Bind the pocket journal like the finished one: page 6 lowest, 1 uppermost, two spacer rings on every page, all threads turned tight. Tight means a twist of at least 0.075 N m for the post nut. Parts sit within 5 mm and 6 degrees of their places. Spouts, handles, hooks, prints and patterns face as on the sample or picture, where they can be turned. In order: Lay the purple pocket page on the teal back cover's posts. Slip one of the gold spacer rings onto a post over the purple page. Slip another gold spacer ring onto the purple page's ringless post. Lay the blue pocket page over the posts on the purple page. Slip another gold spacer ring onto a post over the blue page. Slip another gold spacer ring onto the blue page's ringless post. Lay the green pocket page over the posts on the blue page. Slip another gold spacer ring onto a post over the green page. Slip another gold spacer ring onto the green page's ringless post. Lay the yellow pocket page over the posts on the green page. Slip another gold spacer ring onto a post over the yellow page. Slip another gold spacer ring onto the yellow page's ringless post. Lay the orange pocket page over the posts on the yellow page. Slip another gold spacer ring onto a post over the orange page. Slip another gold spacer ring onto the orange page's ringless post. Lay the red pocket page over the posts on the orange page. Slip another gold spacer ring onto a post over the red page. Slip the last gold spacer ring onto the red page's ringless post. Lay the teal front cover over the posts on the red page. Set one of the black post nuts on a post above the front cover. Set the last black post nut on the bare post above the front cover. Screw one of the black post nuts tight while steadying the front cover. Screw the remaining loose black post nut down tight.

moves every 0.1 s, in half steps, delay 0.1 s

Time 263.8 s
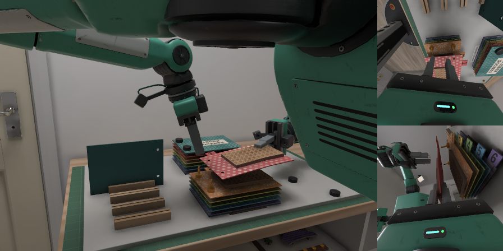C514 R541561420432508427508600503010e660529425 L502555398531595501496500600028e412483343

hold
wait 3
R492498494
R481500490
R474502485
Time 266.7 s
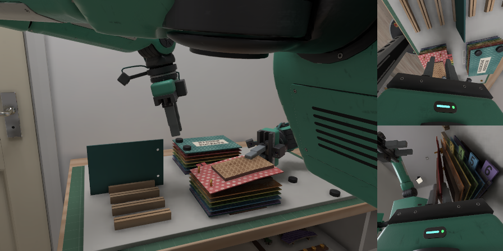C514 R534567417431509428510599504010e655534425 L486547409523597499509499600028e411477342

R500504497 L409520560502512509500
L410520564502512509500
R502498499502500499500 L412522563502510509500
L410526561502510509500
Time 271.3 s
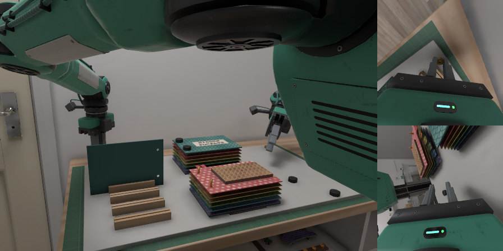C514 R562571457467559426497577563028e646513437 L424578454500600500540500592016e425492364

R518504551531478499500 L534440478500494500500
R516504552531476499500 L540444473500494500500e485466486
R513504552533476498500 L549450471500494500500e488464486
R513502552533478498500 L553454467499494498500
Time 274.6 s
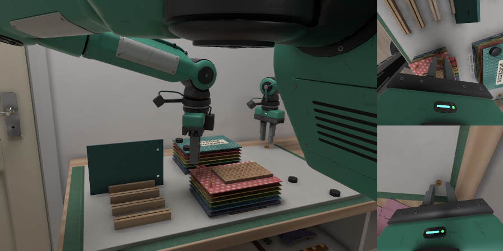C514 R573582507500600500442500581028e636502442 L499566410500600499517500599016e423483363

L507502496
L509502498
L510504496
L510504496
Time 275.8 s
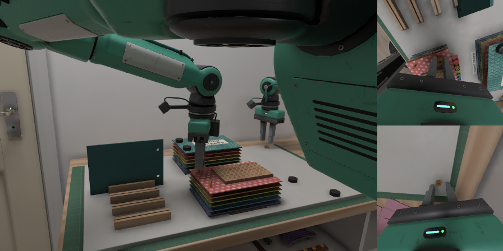C514 R573582507500600500442500581028e636502442 L502571409500600499517501599016e426485366

L500508497
L500508497
L500506497
hold
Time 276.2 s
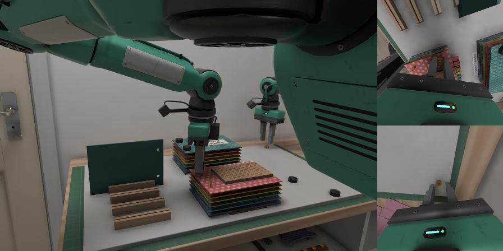C514 R573583507500600500442501581028e636502442 L502573409500600499517501599016e426486366

hold
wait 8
R502510496 L500502497
R503522495501500502500 L500504497
R505530493 L500504497
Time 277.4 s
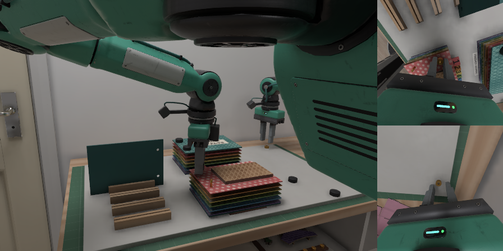C514 R574584507500600500442500581028e636503442 L502573409500600499517500599016e426487366

R503526495
R502518496
R500508497
hold
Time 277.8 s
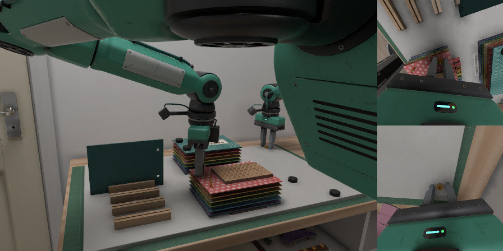C514 R574589506500600500442500581028e636505442 L502574409500600499517500599016e426487366

hold
R500502497500500500484 L500498500501500502512
hold
hold
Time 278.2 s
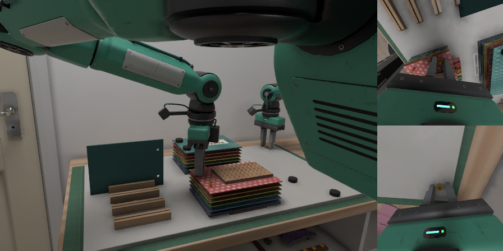C514 R574589506500600500442500581026e636505442 L502574409500600500517500599028e426487367

L500500497
R500500497 L500498497
R500488497 L500484497
R499476493500502500500 L499466498500500497500
R491464481500508500500 L495446494500498494500
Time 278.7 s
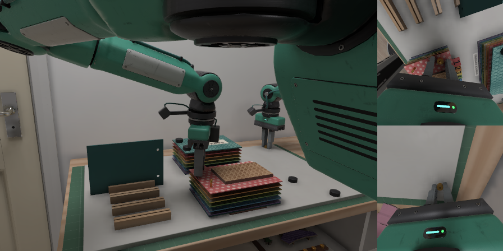C514 R574588506500600500442500581016e637504442 L502572409500600500517500599028e425485366

R484462463500514500500 L490430488499498493500
R471462438500520500500 L481418482498498489500
R459464419499526498500 L471412475498496486500e459458437
R452466407499528498500e507482502 L460412472498496486500
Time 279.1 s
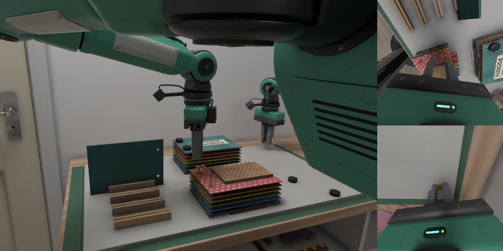C514 R571582500500600500450499586016e641501442 L500560407505600499516500599028e421481360

R449470404499528498500e500484503 L454412468498496486500
R452470404500530500500e497488503 L452414465498496486500
R450474403498530501500e490494504 L450418464498496486500
R452474404498530501500 L446420462498496486500
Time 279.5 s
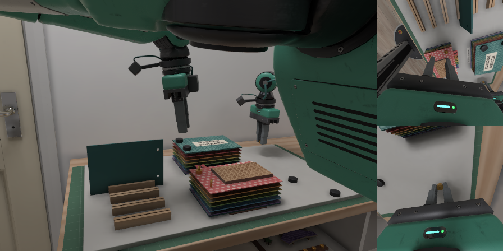C514 R559575478500600501471499596016e642497442 L490539400517599499512499599028e410472338

R450478403497528500500 L445420460497496484500
R449476404499528498500 L443422462498496486500
R449478404500530500500 L445424460498496486500
R450478403500530500500 L450430464498496486500
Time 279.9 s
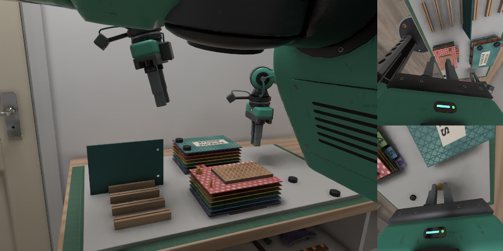C514 R548570459500600500491500600016e637497443 L478523393527596499509499600028e405471318

R452480401499530498500 L458440470498496486500
R450480403499530498500 L473456481498498489500
R452480404500528500500 L485474486498498491500
R452482404500528500500 L495488494
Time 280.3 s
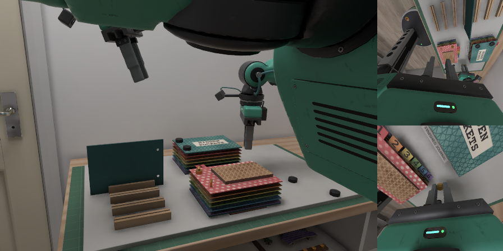C514 R538567441500600500510500599016e630498444 L470513388536593499507499600028e404472309

R452482404498530501500 L500494497
R450482403498530501500
R453484403500528500500
R452488401500528500500
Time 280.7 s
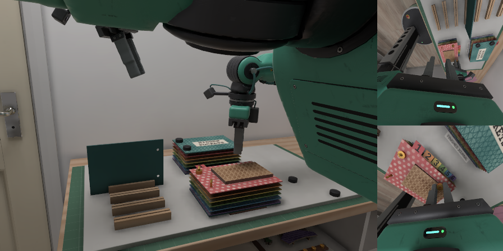C514 R527563422500600500531500595016e617499444 L469511387538593498506499600028e404472308

R452490404500530500500
R454494410499530498500
R457500413499528498500
R467508431500526500500
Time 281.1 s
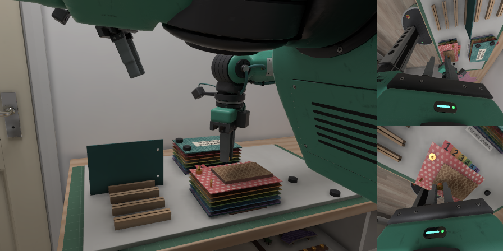C514 R516561402500600500550500587016e600502442 L469511387538593498506499600028e404472308

R477514449501524502500
R488518468498516501500
R497518487
R500512497
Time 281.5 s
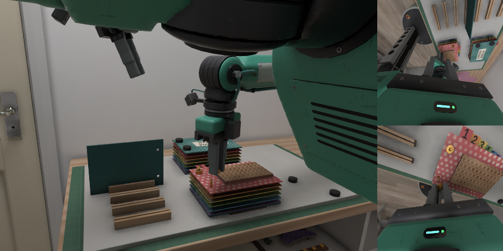C514 R510565390500600500563500577016e590507438 L469511387538593498506499600028e404472308

hold
hold
hold
hold
R504498499 L504498499
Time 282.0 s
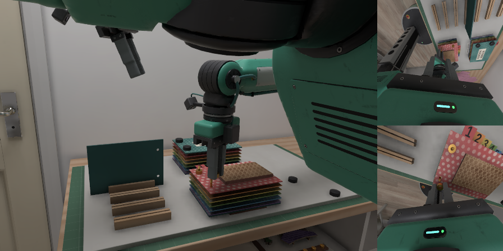C514 R510566390500600500563500577016e590507438 L469511387538593498506499600028e404472308

R506498500 L506498500
hold
L504498499
hold
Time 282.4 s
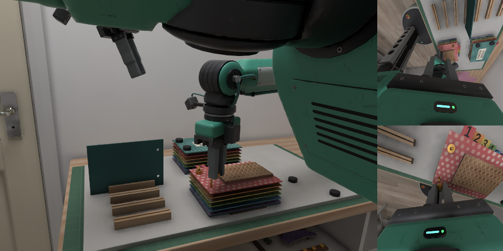C514 R510566391500600500563500577016e591507438 L469511387538593498506499600028e404472308

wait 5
R498500501
R495502504
R495504504
R495506504
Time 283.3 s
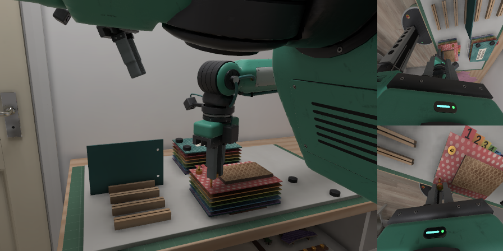C514 R509567391500600499563500578016e590508438 L469511387538593498506499600028e404472308

R494506505501502502500
R495506504
R498508501
R502510499
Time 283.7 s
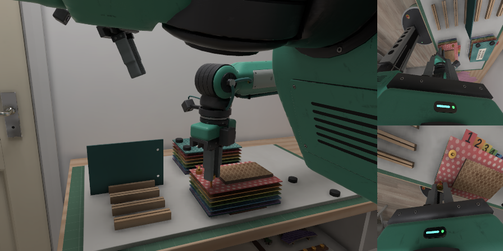C514 R508568392500600500564500577016e590508437 L469511387538593498506499600028e404472308

R503510500
R503510500
R504510499
R503510497
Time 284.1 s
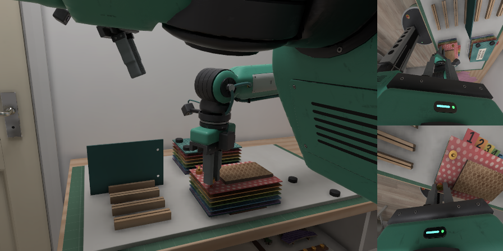C514 R508571392500600500564500577016e590510437 L469511387538593498506499600028e404472308

R502508499
R502506499
hold
hold
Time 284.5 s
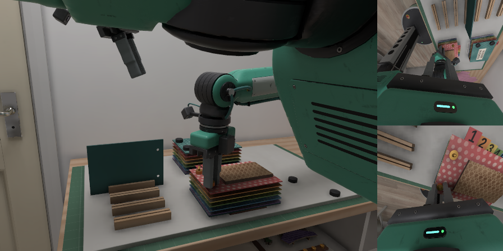C514 R508573392500600500564500577016e590510437 L469511387538593498506499600028e404472308

hold
R503500500 L503504503501508502512
R502504499500500500512 L501512507504518502500
L501516510504530502500e501496523
L499516511506536500500
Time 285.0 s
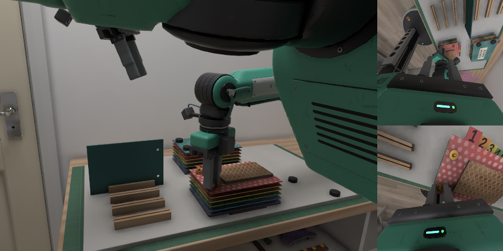C514 R508573392500600500564500577028e590511436 L469513389537593497514498599040e404472311

R504486499 L499516511507538502500
R503470500501498502500 L501518510507538502500
R500456503502492509500 L499516511510540502500
R497452505503486516500 L498516510510538502500
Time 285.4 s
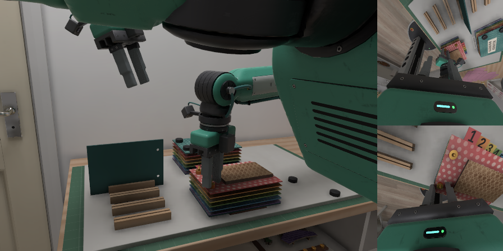C514 R508569393499600500563500578028e590508437 L469517391535593491541494591040e404473316

R495450512502480524500 L498516510507538502500
R493450517504476529496e543476519 L499516511507538502500
R492454525505476530500e551478519 L498516513507540502500
R491456526506476532500 L499516511507540502500
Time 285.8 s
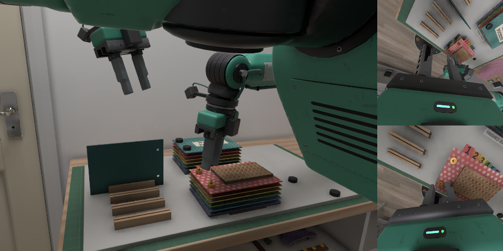C514 R506560396481598502550508586024e599503441 L468521394531594487565489575040e405474321

R491458529503476531500 L498516510507538502500
R489460530503474531500 L498516510510538502500e504500520
R489462536505474530500 L498516513510538502500
R489464536506476532500 L498516513507538502500
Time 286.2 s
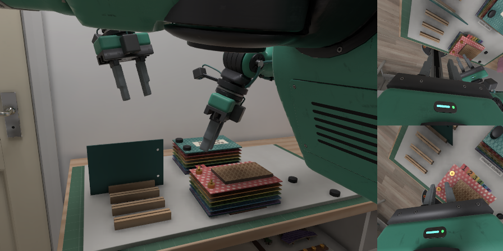C514 R504551402460592500531514594024e611502443 L467525396526595485583486553040e406474325

R490466538505476533500 L498518513507538502500
R490468538503476531500 L498518513507540502500
R491470539505476530500 L496516511507538502500
R489468539505476530500e552502500 L496516511507538502500
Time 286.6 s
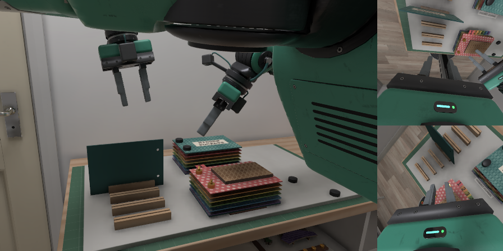C514 R501545410442581494511515598024e623504443 L466529399521596483595485527040e407476329

R490470540505476533500 L499516511510538502500
R490470540505476533500 L499518511510540502500
R488470542505476533500 L498516513507540502500
R486470539505476530500 L497516515507538502500
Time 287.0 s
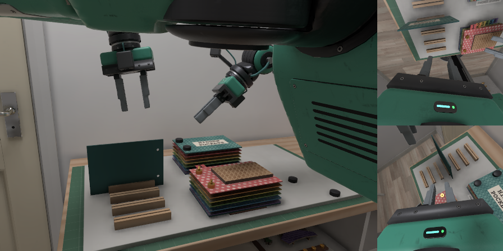C514 R499539419427567485490511599024e632506442 L465533402515598484599485499040e407478332

R486472539505474530500 L499516514507538502500e506498519
R483474536505476530500 L498516513508538501500
R476478531505480527500 L496516511510538502500
R471486522504484523500 L496516511508538503500
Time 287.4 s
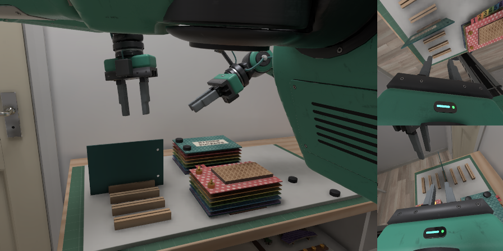C514 R496534426419553475473505596024e633510441 L464536405511598485596486475040e408478334

R471496509503490513500 L498516513507540502500
R477506498 L497516515507540502500
R489504494 L497516515508538501500
L498516513508538501500
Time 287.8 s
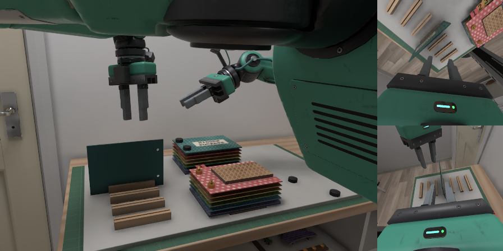C514 R490533429416546469465500594024e629516440 L463540408506599488584489448040e409480336

R503498497 L498516513507538502500
L499516514508538503500
L499516514508538503500e504504510
L499518514508540501500e502504509
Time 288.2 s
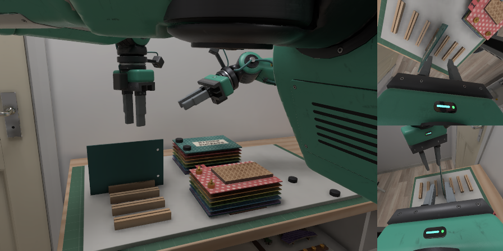C514 R490534429416546470466500594024e628516439 L462544411502600494565494424040e409482338

L499516514508540501500e501504507
L498516513507538502500
L499514511507530502500
L501512510504520502500
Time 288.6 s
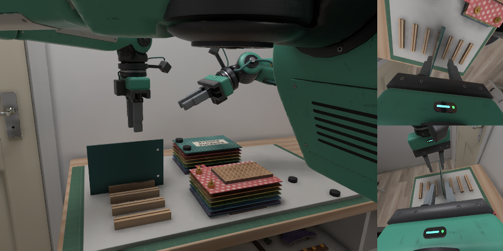C514 R490534429416546470466500594024e628516439 L461548414500600498541498409040e410483338

L501508507503510500500
hold
hold
hold
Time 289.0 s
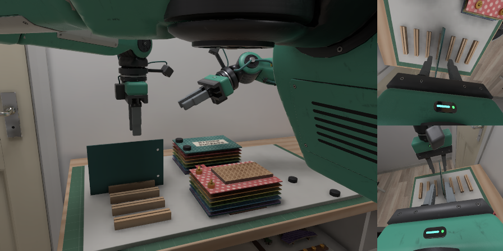C514 R490534429416546470466500594024e628516439 L461550416500600500535500406040e410484339

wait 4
L504510502
L508526506
L508542506500502500500
L505550503
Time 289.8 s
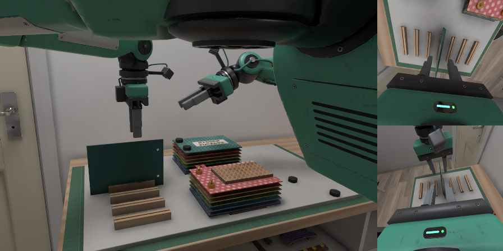C514 R490534429416546470466500594024e628516439 L461553417500600500535500406040e410486340

L502544499501502502500
L503532497
L503514497
hold
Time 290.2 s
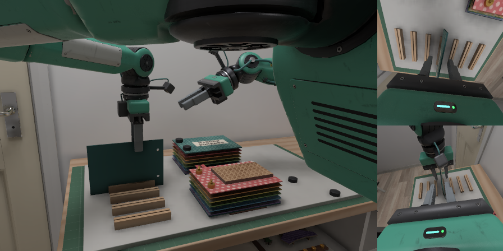C514 R490534429416546470466500594024e628516439 L462562417500600500534500406040e411489341

hold
L502498499500500500460
hold
hold
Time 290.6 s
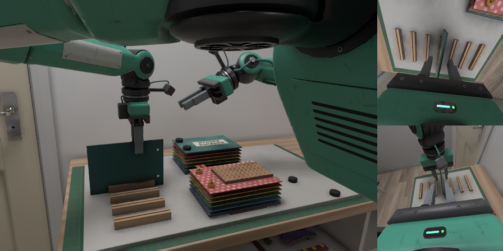C514 R490534429416546470466500594024e628516439 L462562417500600500534500406017e411489341

hold
hold
hold
hold
hold
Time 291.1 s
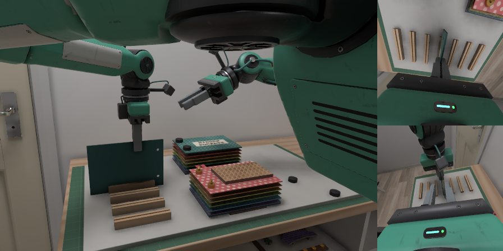C514 R490534429416546470466500594024e628516439 L462562417500600500534500406002e411489341

L503494500
L503486500
L503470500
L500452500501502502500e500474503
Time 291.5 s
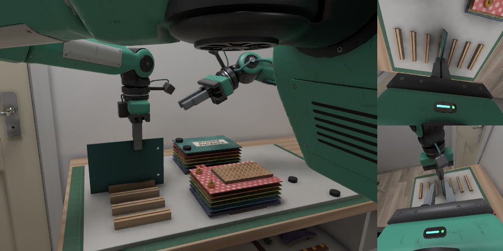C514 R490534429416546470466500594024e628516439 L462561417500600500534499406002e411489341

L499432498
L496414495
L491412489
L484424487
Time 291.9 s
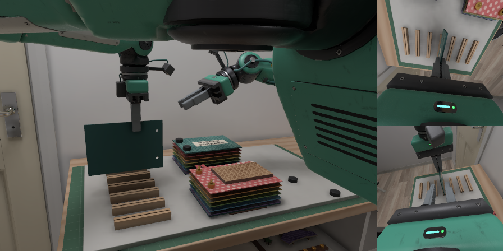C514 R490534429416546470466500594024e628517440 L460544416500600500533501406002e410481338

L483444486
L488462489
L492480494500486500500
L497492497500462500500e500492500
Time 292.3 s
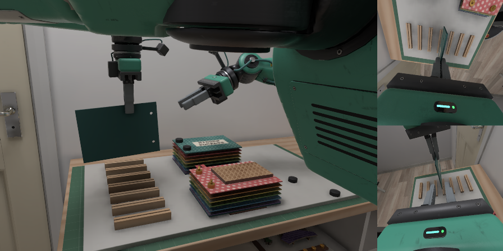C514 R490534429416546470466500594024e628517440 L457536414500600500537500407002e408479335

L502498499500434500500e502492506
L504498499500410500500
R503498497 L504498499500398500500
L502496499502394499500
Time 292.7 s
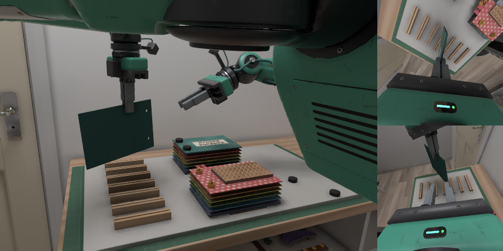C514 R490534429416546470466500594024e628516439 L457536414500600500576500435002e408478335

L502498499502394499500e502500506
L503498497500392500500
L504498499500394500500e501494504
L503498497500392500500
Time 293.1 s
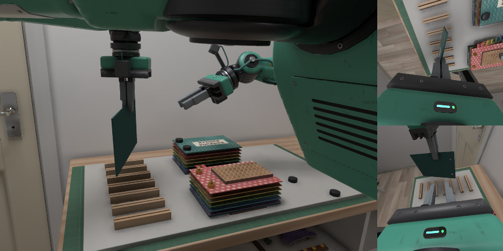C514 R490534429416546470466500594024e628516439 L457536414500600500599500516002e408478335

L502496499500394500500
L502496499502394499500
L503498497502392499500e502498506
L503498497500392500500
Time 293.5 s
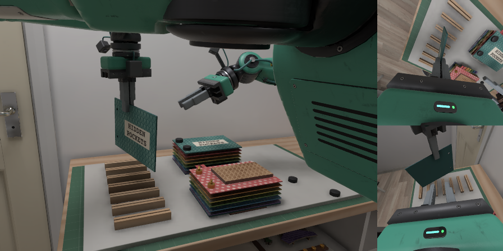C514 R490534429416546469466500594024e628516439 L457536414500600500561500579002e408478335

L504498499500392500500
L503500500500392500500e502498506
L502496499502402499500
L502496499502418499500
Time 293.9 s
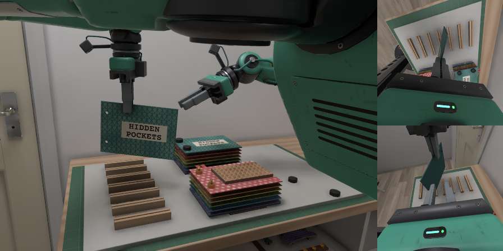C514 R490534429416546470466500594024e628516439 L457536414500600500498500600002e409477335

L503496497500444500500
L503498497500474500500
L504496499501492502500
hold
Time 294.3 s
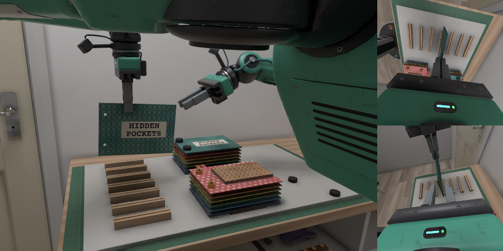C514 R490534429416546470466500594024e628516439 L457536414500600500465500594002e408477335

hold
L502498499
hold
hold
L502498499
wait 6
R495512494501498502500
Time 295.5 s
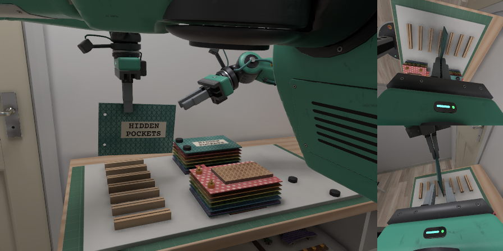C514 R490534429416546470466500594024e628516439 L457536414500600500465500594002e408477335

R485524489
R472536482504500502500
R458536478505500503500
R452534478504500502500
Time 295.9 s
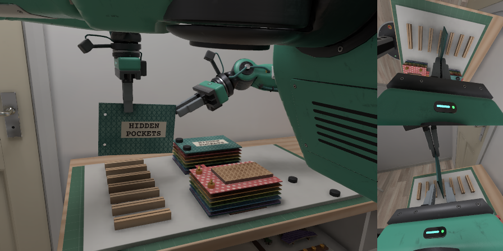C514 R485539427416545470465498594024e625519439 L457536414500600500465500594002e408477335

R453528480
R466518485
R480510489
R493504495
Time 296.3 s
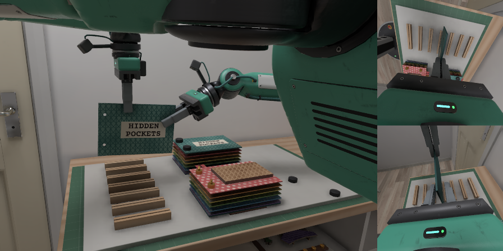C514 R476545423416545470465496594024e616522437 L457536414500600500465500594002e408477335

R500500497
hold
R503496497501500502476
hold
